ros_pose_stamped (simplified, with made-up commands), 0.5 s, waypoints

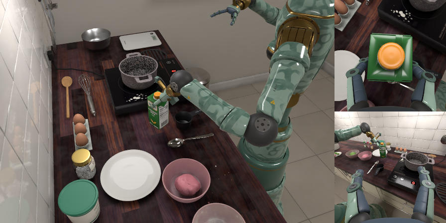R 316 -89 313, 31 92 -24, 95 -32 3, 83, tips 0 -50 96, 0 49 97. L 381 333 171, 54 -18 -82, -32 -95 0, 48, tips 0 29 96, 0 -29 97. Camera 44 940 773, 33 -65 -68, -89 -45 0
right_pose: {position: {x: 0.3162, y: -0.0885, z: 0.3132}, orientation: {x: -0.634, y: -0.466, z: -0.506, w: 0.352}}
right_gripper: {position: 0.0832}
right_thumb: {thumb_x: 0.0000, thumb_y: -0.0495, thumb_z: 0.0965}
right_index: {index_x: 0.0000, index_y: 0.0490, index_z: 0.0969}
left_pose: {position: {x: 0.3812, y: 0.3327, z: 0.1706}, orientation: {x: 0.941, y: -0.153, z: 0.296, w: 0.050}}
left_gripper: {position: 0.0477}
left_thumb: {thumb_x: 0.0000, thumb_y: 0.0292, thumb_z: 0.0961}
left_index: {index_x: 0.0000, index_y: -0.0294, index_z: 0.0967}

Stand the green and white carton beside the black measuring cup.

right_pose: {position: {x: 0.3163, y: -0.0891, z: 0.3132}, orientation: {x: -0.634, y: -0.466, z: -0.507, w: 0.352}}
left_pose: {position: {x: 0.4108, y: 0.2590, z: 0.1338}, orientation: {x: 0.921, y: -0.248, z: 0.290, w: 0.076}}
left_gripper: {position: 0.0332}
left_thumb: {thumb_x: 0.0000, thumb_y: 0.0072, thumb_z: 0.0911}
left_index: {index_x: 0.0000, index_y: 0.0028, index_z: 0.0867}
